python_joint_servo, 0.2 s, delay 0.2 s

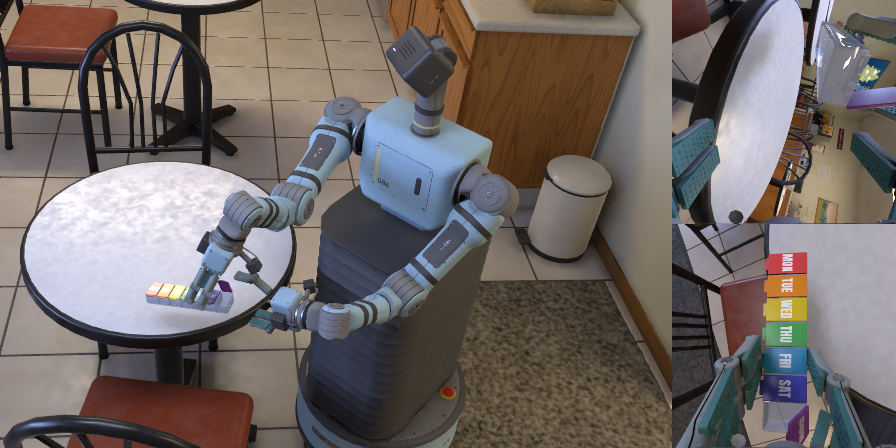R joints 73 -15 54 -24 -113 68, 599 -149 916, 27 -24 -93, -90 -42 -15, 45. L joints 40 -14 73 59 -86 35, 512 -103 870, 11 -96 -27, 21 -24 95, 120. Torso joints 198. Camera 1460 752 2143, -64 -43 -64, -62 78 9
right.servo_j([1.279, -0.265, 0.945, -0.419, -1.972, 1.192])
right.gripper.move(0.045)
left.servo_j([0.694, -0.246, 1.282, 1.038, -1.506, 0.616])
left.gripper.move(0.120)
torso.move(0.198)

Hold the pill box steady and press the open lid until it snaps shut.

right.servo_j([1.278, -0.265, 0.947, -0.419, -1.973, 1.191])
right.gripper.move(0.041)
left.servo_j([0.843, -0.194, 1.001, 1.108, -1.432, 0.502])
